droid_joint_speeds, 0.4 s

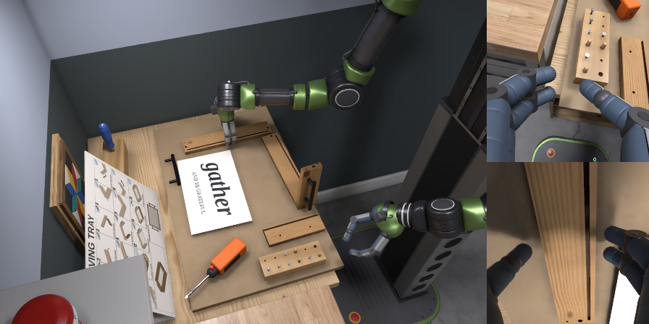R joints 18 9 81 -39 -79 -104, 500 -427 904, 0 0 -100, 0 100 0, 73, tips 0 -46 145, 12 44 147, -12 44 146. L joints -17 -50 123 63 -26 47, 309 144 981, 77 4 -64, 9 -99 5, 24, tips 0 21 145, 12 -20 146, -12 -20 147. Torso joints 784. Base. Camera 709 565 1951, -17 -62 -77, -96 29 -3

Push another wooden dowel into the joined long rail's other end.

[0.00, -0.01, 0.07, 0.01, -0.05, -0.04, 0.42, 0.000, 0.000, 0.000, 0.000, 0.000, 0.000, 0.000, 0.000, 0.000, 0.11, 0.41, 0.02, -0.54, -0.55, 1.24, 0.83, 0.000, -0.001, 0.000, 0.000, 0.000, 0.000, 0.000, 0.000, 0.000, 0.000, 0.000, 0.000, 0.000]
